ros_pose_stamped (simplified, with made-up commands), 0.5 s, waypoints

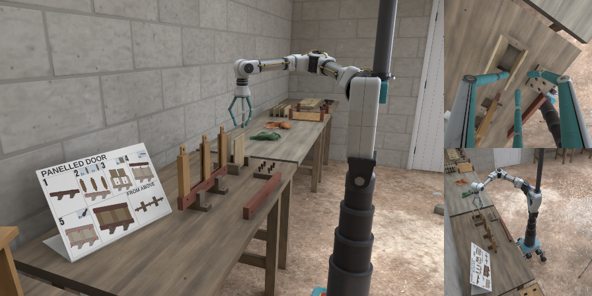R 609 -340 1069, 0 0 -100, -100 -2 0, 47, tips 0 -30 200, 26 15 199, -26 15 200. Base. Camera -28 1254 1439, 41 -87 -28, -91 -42 0
pose: {position: {x: 0.6092, y: -0.3403, z: 1.0687}, orientation: {x: -0.714, y: 0.700, z: 0.000, w: 0.002}}
gripper: {position: 0.0473}
thumb: {thumb_x: 0.0000, thumb_y: -0.0300, thumb_z: 0.1996}
index: {index_x: 0.0262, index_y: 0.0148, index_z: 0.1993}
middle: {middle_x: -0.0261, middle_y: 0.0149, middle_z: 0.1996}
base: {forward: 0.0000, left: 0.0000, turn_left: 0.000}

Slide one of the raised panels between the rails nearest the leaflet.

pose: {position: {x: 0.6143, y: -0.3391, z: 0.9727}, orientation: {x: -0.718, y: 0.696, z: 0.002, w: 0.001}}
gripper: {position: 0.0477}
thumb: {thumb_x: 0.0000, thumb_y: -0.0299, thumb_z: 0.1996}
index: {index_x: 0.0264, index_y: 0.0149, index_z: 0.1993}
middle: {middle_x: -0.0265, middle_y: 0.0150, middle_z: 0.1991}
base: {forward: 0.0000, left: 0.0002, turn_left: 0.000}
